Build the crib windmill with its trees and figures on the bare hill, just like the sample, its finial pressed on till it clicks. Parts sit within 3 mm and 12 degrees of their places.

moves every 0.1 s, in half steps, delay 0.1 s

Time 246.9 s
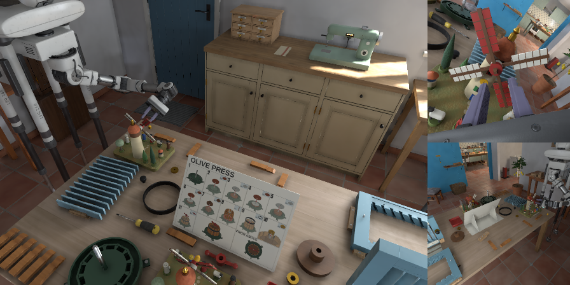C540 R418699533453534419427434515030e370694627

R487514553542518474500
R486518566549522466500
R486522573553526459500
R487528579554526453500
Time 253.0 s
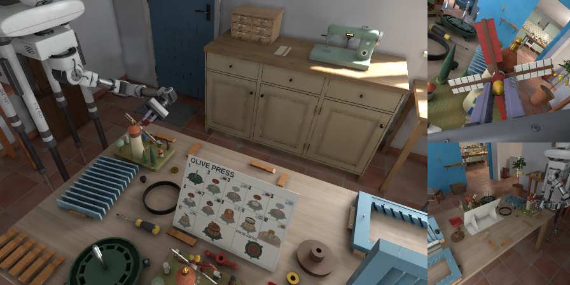C540 R419698525456518412431430521017e367703620

R497502494502500504500
R498500496505500508500
R498500496507498511500
R498502496510496517500
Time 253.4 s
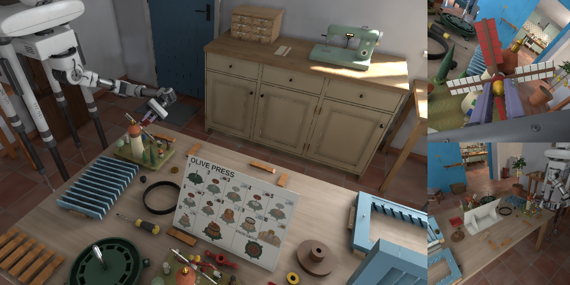C540 R418698524455518412435427518017e368703621

R500502496512496519500
R500502496514496519500
R500502496516494517500
R498504496516494517500
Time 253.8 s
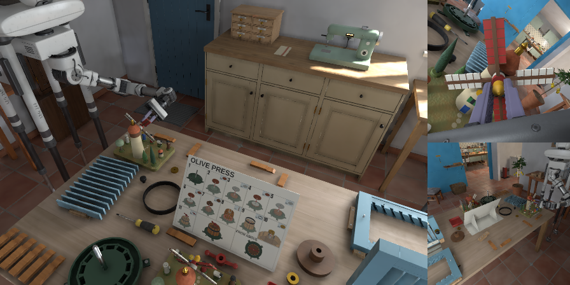C540 R418698524456519412443419511017e368700623

R498504498516496517500
R500502500516496519500
R500502500514494519500
R500502500514494519500
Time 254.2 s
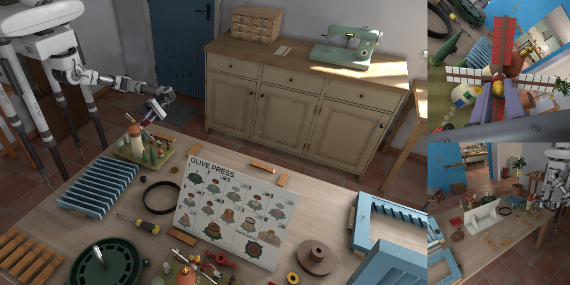C540 R418699523456523413454411500017e369696625

R500502500512496519500
R500502500512496521500
R500502500510494521500
R500500500508494521500
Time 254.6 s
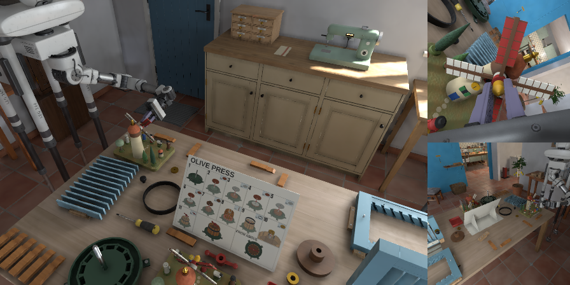C540 R418699523456524413467406491017e370693626

R502500500506496522500
R502500500506496522500
R500500500504494522500
R500498500504494520500
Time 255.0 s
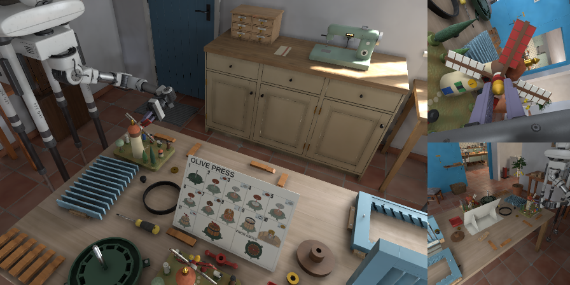C540 R418698523455521413481403486017e370692627

hold
hold
R500500500500500502500
hold
hold
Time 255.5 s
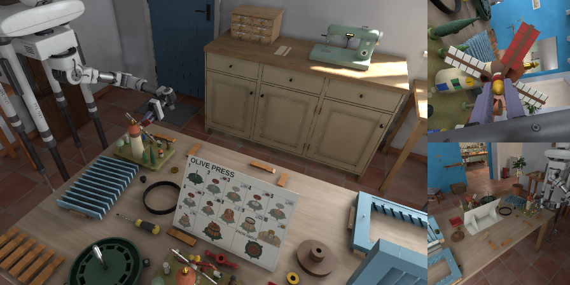C540 R418698523456518412489402485017e370692627

R498500496498500496500
R497502492495500492500
R495502492495502490500
R495502492495502490500
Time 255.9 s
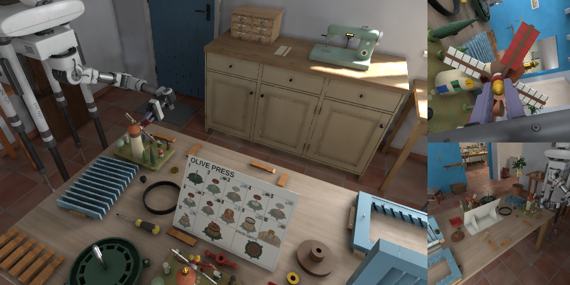C540 R417698522456518412485402487017e370694626

hold
hold
hold
R498500500
R496500500
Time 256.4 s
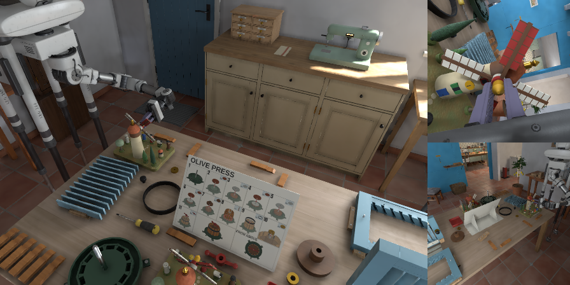C540 R417699522456518412482402489017e369694626

hold
R498500500
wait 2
R500500500500500500510
R500500500500500500508
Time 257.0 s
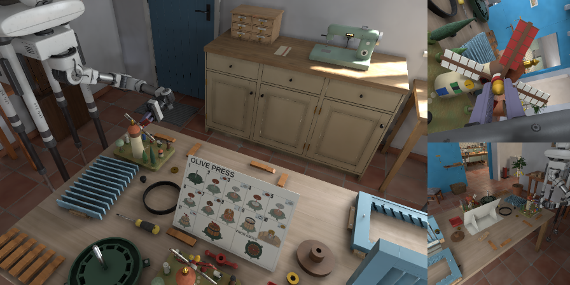C540 R417699522456518412482402489017e369694626

hold
hold
hold
hold
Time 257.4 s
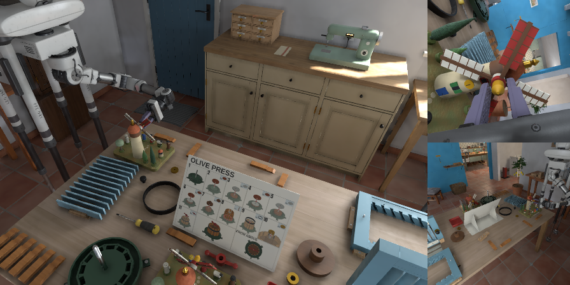C540 R417699522456518412482402489025e369694626

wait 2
R510496517
R517490533500500500540
R519478536500500500540
R513468529500500500540
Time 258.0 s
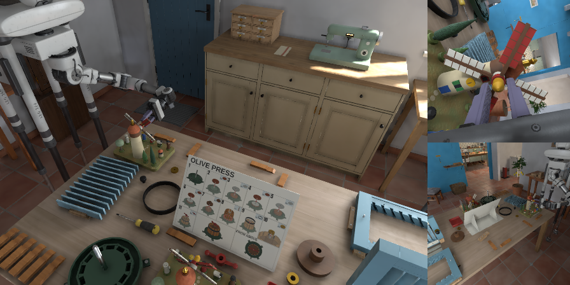C540 R419697526456518412482402489025e369693627

R510460523500500500540
R512460525500500500535
R524468548
R539476575
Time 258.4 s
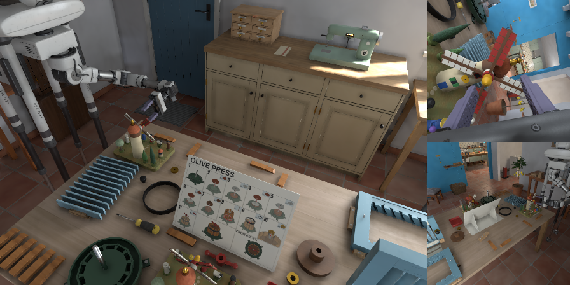C540 R422690532457518412482402488069e370688629

R546484594
R546492594
R539498579
R527500556
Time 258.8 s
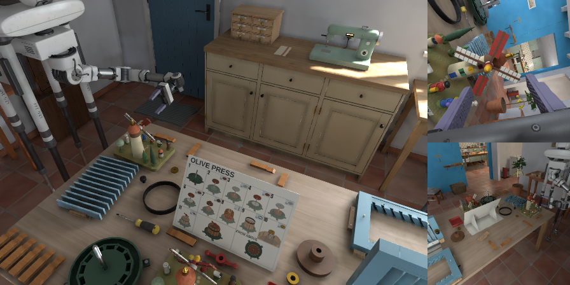C540 R431687550457518412482402489080e371684631

R515500529
hold
R500500500
hold
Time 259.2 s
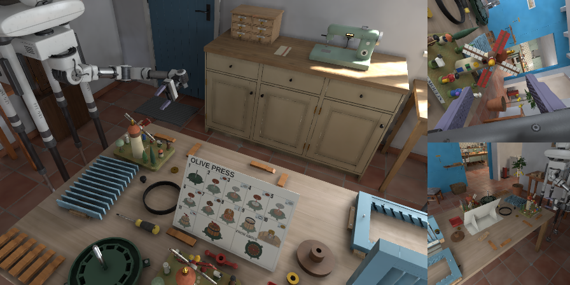C540 R433687555457518412482402489080e372683631

hold
hold
hold
hold
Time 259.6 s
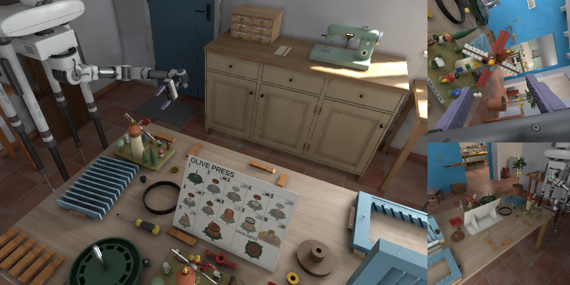C540 R433687555456518412482402489080e372683631

hold
hold
hold
hold
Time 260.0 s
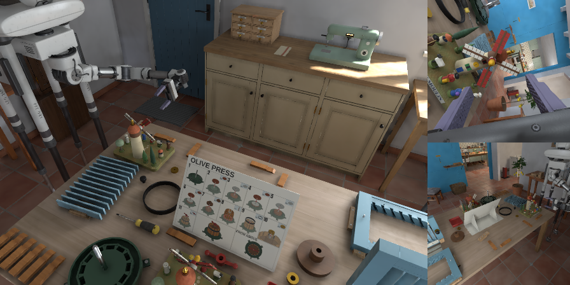C540 R433687555456518412482402489080e372683631

done
